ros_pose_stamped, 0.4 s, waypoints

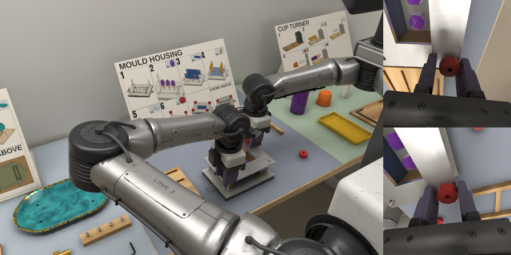R 509 -91 83, 0 0 -100, 99 -13 0, 32. L 421 66 82, 0 0 -100, -99 13 0, 32. Base. Camera -74 454 693, 70 -40 -59, -50 -86 -1
right_pose: {position: {x: 0.5088, y: -0.0914, z: 0.0825}, orientation: {x: -0.752, y: -0.659, z: -0.001, w: 0.002}}
right_gripper: {position: 0.0319}
left_pose: {position: {x: 0.4210, y: 0.0659, z: 0.0822}, orientation: {x: 0.660, y: -0.752, z: 0.000, w: 0.000}}
left_gripper: {position: 0.0315}
base: {forward: 0.0000, left: 0.0000, turn_left: 0.000}

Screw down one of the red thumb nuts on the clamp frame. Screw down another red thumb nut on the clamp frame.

right_pose: {position: {x: 0.5182, y: -0.0729, z: 0.0831}, orientation: {x: -0.753, y: -0.658, z: 0.000, w: 0.002}}
right_gripper: {position: 0.0311}
left_pose: {position: {x: 0.4125, y: 0.0468, z: 0.0821}, orientation: {x: 0.658, y: -0.753, z: 0.002, w: -0.001}}
left_gripper: {position: 0.0307}
base: {forward: 0.0000, left: 0.0004, turn_left: 0.000}
